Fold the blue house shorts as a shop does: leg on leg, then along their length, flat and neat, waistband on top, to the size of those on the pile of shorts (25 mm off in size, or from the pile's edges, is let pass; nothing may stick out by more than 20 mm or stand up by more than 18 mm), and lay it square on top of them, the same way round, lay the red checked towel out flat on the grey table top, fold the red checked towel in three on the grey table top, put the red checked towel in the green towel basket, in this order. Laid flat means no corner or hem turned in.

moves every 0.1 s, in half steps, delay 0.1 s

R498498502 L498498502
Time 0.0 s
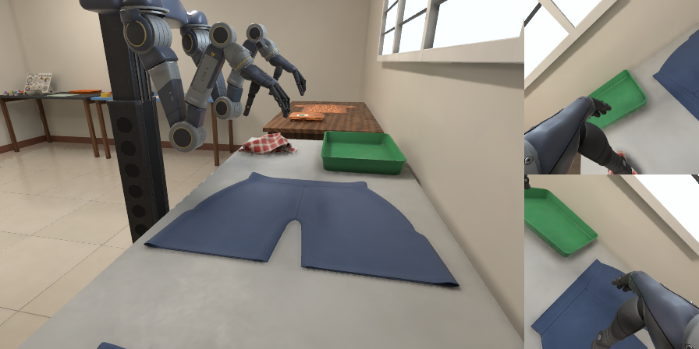C520 R501535478500600500599500486096t515488623i521606624m504606625r487607622l472604602e442552479 L522527549500600501401500513096t515512623i521394624m504394625r487393622l472396602e463544565

B501497499
L498500500 B504489498
B508479497
R500502492 B512469495
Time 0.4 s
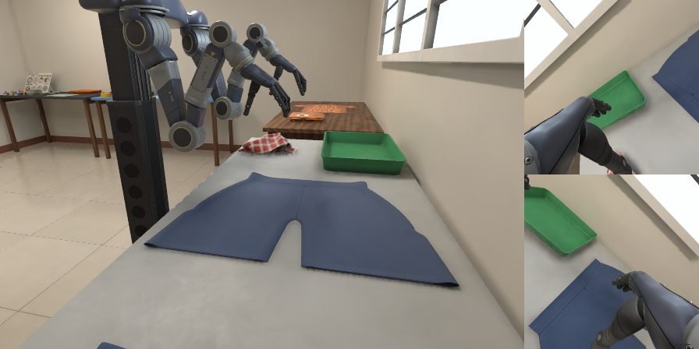C520 R502535474500600499599500486096t515488623i521606624m504606625r487607622l472604602e443552474 L523527545500600500401500514096t515512623i521394624m504394625r487393622l472396602e465544560

B516460493
B519453492
B521447491
B522442490
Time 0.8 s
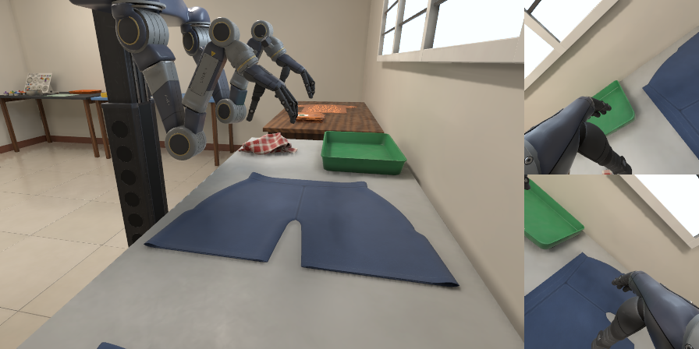C520 R506535449500600500599500483096t515488623i521606624m504606625r487607622l472604602e446552452 L528528519500600501401500516096t515512623i521394624m504394625r487393622l472396602e470544537

B523440489
B523440489
B522441490
B521445491
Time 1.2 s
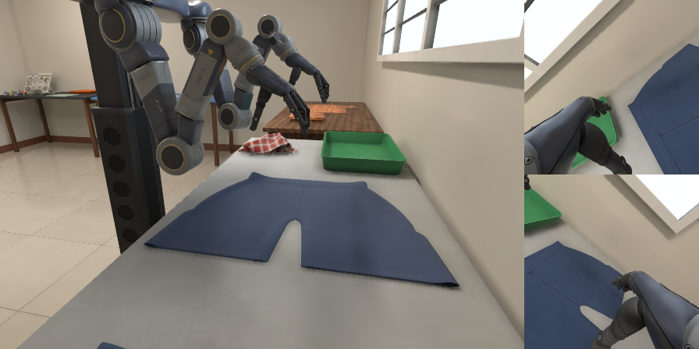C520 R509535417500600500598500480096t515488623i521606624m504606625r487607622l472604602e449552423 L534528487500600501402500520096t515512623i521394624m504394625r487393622l472396602e476544507

B520450491
B517456492
B514464494
B510474495
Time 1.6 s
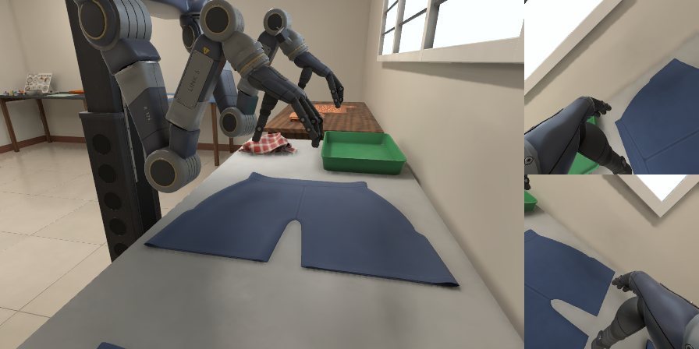C520 R511535394500600500598500478096t515488623i521606624m504606625r487607622l472604602e451552401 L537528463500600501402500522096t515512623i521394624m504394625r487393622l472396602e480544484

B507484497
B503493499
hold
hold
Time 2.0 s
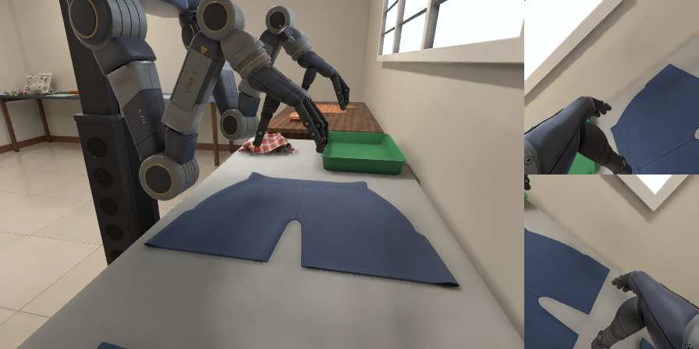C520 R511535389500600500597500477096t515488623i521606624m504606625r487607622l472604602e452552396 L538528458500600501403500522096t515512623i521394624m504394625r487393622l472396602e481544479

hold
hold
hold
hold
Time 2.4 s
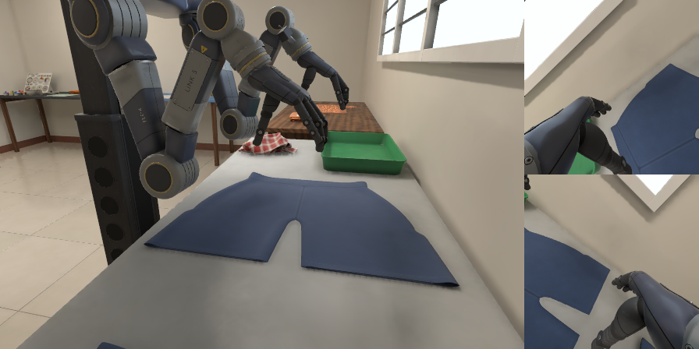C520 R511535389500600500597500477096t515488623i521606624m504606625r487607622l472604602e452552396 L538528458500600501403500522096t515512623i521394624m504394625r487393622l472396602e481544479

hold
hold
R518502497t500508501i500492501m500492500r500492500l500494503 L511508509t500492501i500508501m500508500r500508500l500506503
R541506488t500511501i500488501m500488500r500488500l500491505 L525516515t500489501i500512501m500512500r500512500l500509505
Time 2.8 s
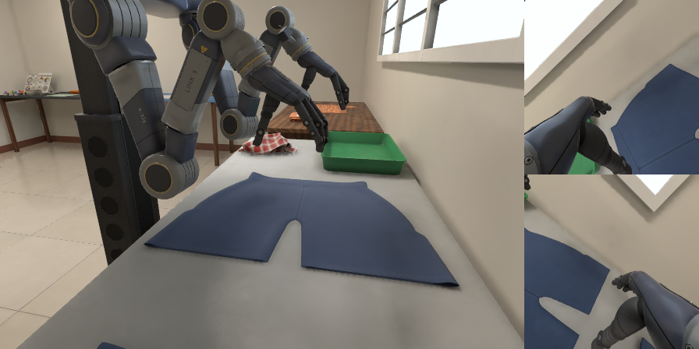C520 R512535389500600500597500477096t515489624i521604625m504605625r487605622l472603603e452552396 L539528459500600501403500522096t515511624i521396625m504395625r487395622l472397603e481544480

R553510485t500511501i500487501m500488500r500488500 L531524520t500488501i500513501m500512500r500512500
R559512485t500512500i500489500m500488500r500488500l501494503 L535528522t500488500i500511500m500512500r500512500l501506503
R561516485t500512500i500489500m500488500r500488500l501492503 L537530524t500488500i500512500m500512500r500512500l501508503
R563520482t500512500i500489500m500488500r500488500l501490502 L537532524t500488500i500511500m500512500r500512500l501510502
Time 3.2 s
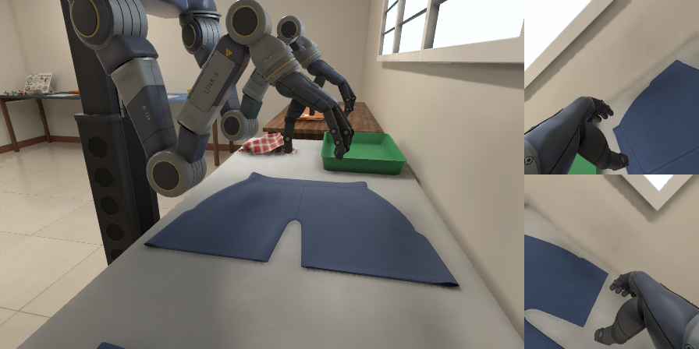C520 R526539385499600500597501478067t515505624i521587626m504588625r488588622l472593608e457550394 L547534463499600501403499523067t515495624i521413626m504412625r488411622l472407608e481546483

R567524480t500505500i500498500m500499500r500494500l500492501 L540536526t500494500i500502500m500501500r500506500l500508501
R571528480t501517499i500493500m500496500r500496500l500494500 L540540526t501483498i500507499m500504499r500504500l500506500
R571532480t500501500i500499500m500499500 L539544524t500499500i500501500m500501500
R569536480t501512499i500491499m500494499 L539548524t500489499i500509499m500506499
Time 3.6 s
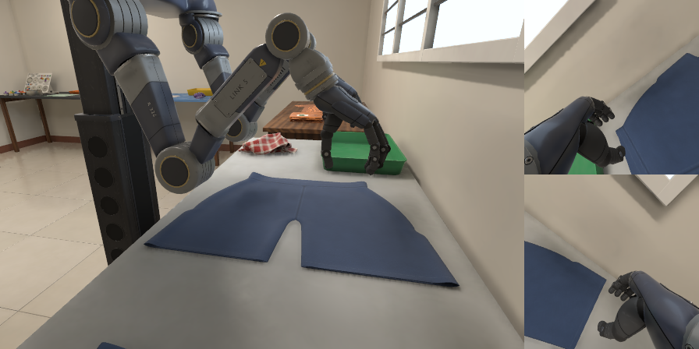C520 R542545380499600500597501478047t516519624i521580626m504582625r488581622l473583609e462547393 L556544468499600501403499523046t516481624i521421625m504418625r488419622l473416609e480548487

R567540482t499495500i500501500m500498500 L537550522498500498500t499506500i500499500m500502500
R565544484 L535552522t500504500
R563548484 L533554520
R559548485t500497500 L531552518
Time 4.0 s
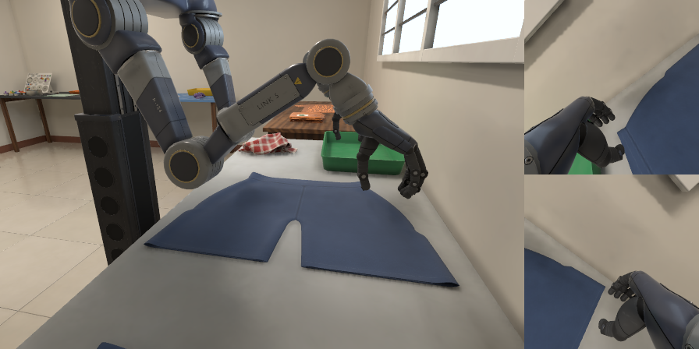C520 R557555376499600500597501478050t515515624i521580626m504580625r488581622l473583609e467544392 L565556473500600500403500523050t515486624i521420625m504420625r488419622l473417609e478549491

R555548485 L527554517
R551550487 L525554515
R547550489 L521554513
R543550490 L517554511
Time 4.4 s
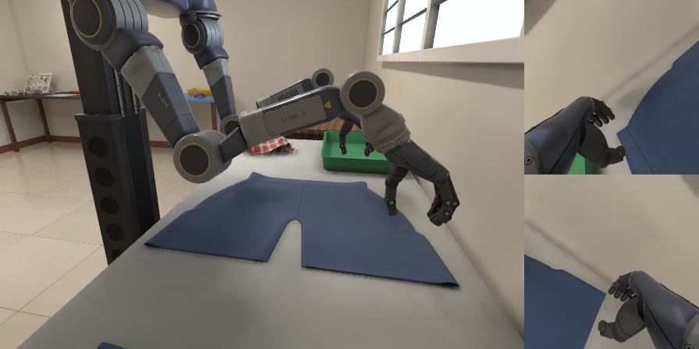C520 R569567373499600500597501478052t515514624i521580626m504580625r488581622l473583609e471541391 L571568476500600500403500523051t515486624i521420625m504420625r488419622l473417609e477550493

R538550492 L517554509
R532552492 L514552507
R528554492 L510548505
R524552495 L508544506
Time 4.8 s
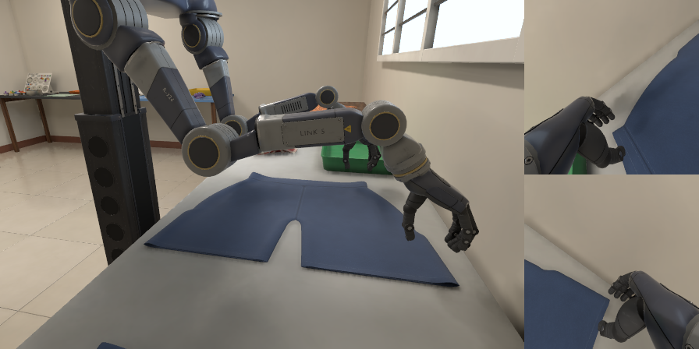C520 R577579371499600500597501478052t515514624i521580626m504580625r488581622l473583609e476538390 L574580477500600500403500523051t515486624i521420625m504420625r488419622l473417609e476551495

R518546497 L506540506
R514538497 L504534504
R506522500 L502518502
hold
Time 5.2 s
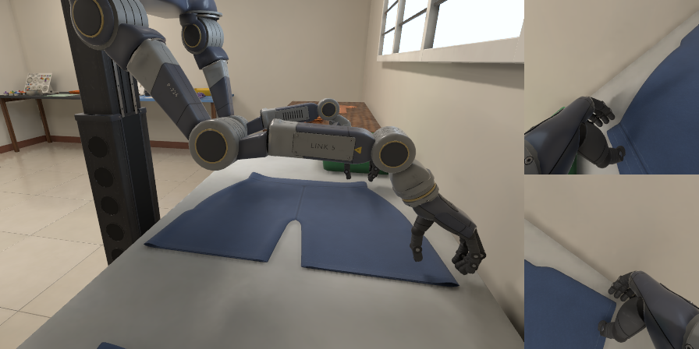C520 R581587371500600500597500478052t515514624i521580626m504580625r488581622l473583609e478535390 L576587478500600500403500523051t515486624i521420625m504420625r488419622l473417609e475552496

hold
hold
hold
L496498500
hold
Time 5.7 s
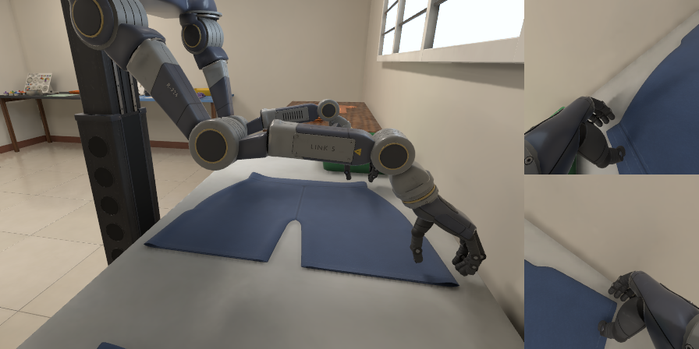C520 R581587371500600500597500478052t515514624i521580626m504580625r488581622l473583609e478535390 L576587478500600500403500523051t515486624i521420625m504420625r488419622l473417609e475552496

R496496500
hold
hold
hold
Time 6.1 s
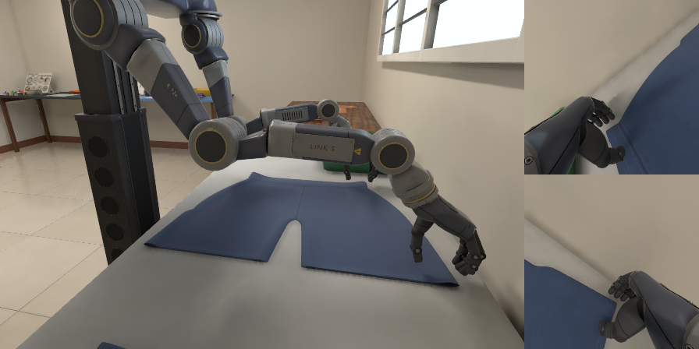C520 R580587371500600500597500477052t515514624i521580626m504580625r488581622l473583609e478536390 L576587478500600500403500523051t515486624i521420625m504420625r488419622l473417609e475552496

R498504500 L498502500
R500510500 L498508500
R500512500 L498512500
R500512502 L498514500
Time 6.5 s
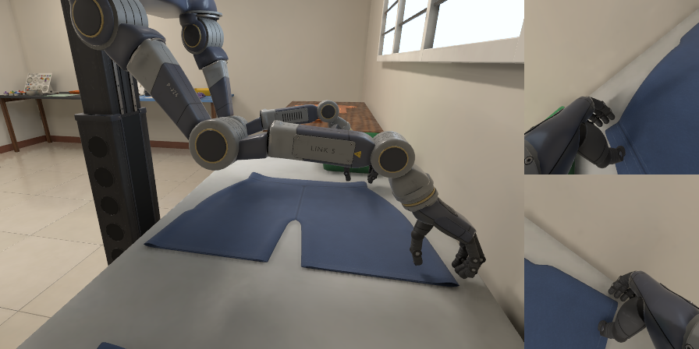C520 R581589370500600500597500478052t515514624i521580626m504580625r488581622l473583609e478535390 L576589478500600500403500523051t515486624i521420625m504420625r488419622l473417609e475552496

R500516502 L498516502
R500516500 L498516502
R498514500 L498514500
R498510500 L498510500
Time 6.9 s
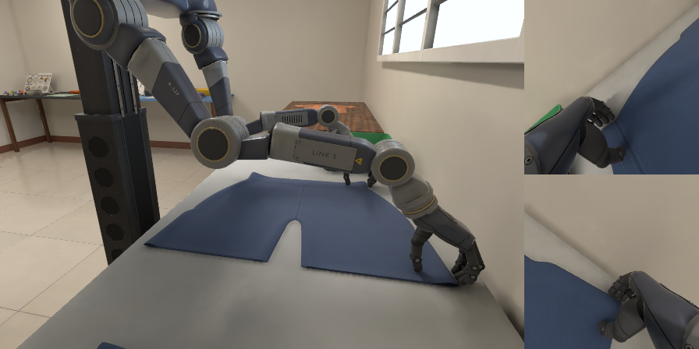C520 R581593370500600500597500478052t515513624i521580626m504580625r488581622l473583609e479535390 L576592478500600500403500523051t515486624i521420625m504420625r488419622l473417609e474552496

L498504500
hold
hold
Rt500505501i500496500m500496500r500496500l500496500 Lt500496500i500504500m500504500r500504500l500504500
Rt500505500i500495500m500495500r500495500l500495500 L498502500t500495500i500505500r500505500l500505500
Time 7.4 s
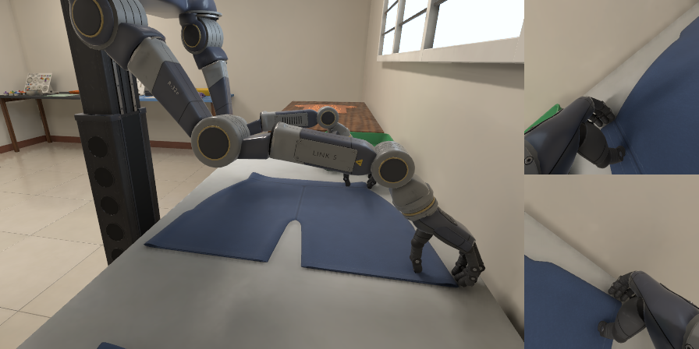C520 R581593370500600500597500478052t515513624i521580626m504580625r488580622l473582609e479534390 L576593478500600500403500523050t515486624i521421625m504420625r488420622l473418609e474552496

Ri500495500m500495500r500495500l500495500 Lm500504500r500505500l500505500
Rt500505500i500497500m500497500r500497500l500497500 Lt500499500i500499500m500499500r500505500l500505500
Rt500506499i500496499r500494500l500494500 Lt501486498i500506499m500503499r500505500l500505500
Rt501519497i500490498m500495499r500494500l500494500 Lt502473494i500513498m500506499
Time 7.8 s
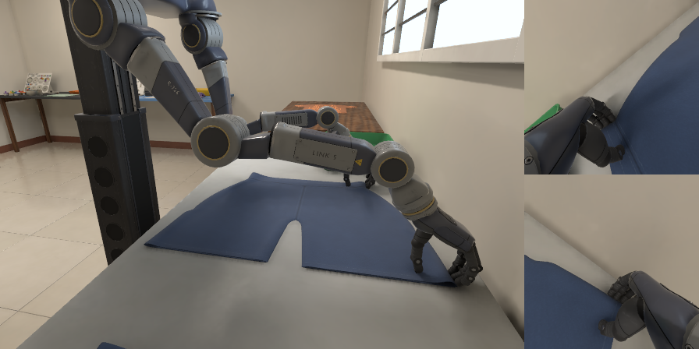C520 R581593370500600500597500478044t515516624i521574625m504575625r488574622l473576609e479534390 L575593478500600500403500523044t515483624i521424625m504423625r488426622l473425609e474552496

Rt502530493i500484497m500492498r500495500l500495500 Lt503467491i499517497m500509498
R498504500t502523495i500488498r500496500l500496500 Lt502477494m500508499r500504500l500504500
Rt502520493i499488497m500492498r500495500l500495500 Lt501486496i500510498m500508499r500506500l500506500
Rt501511496i499491498m500492499r500493500l500493500 Lt500495499m500507500r500507500l500507500
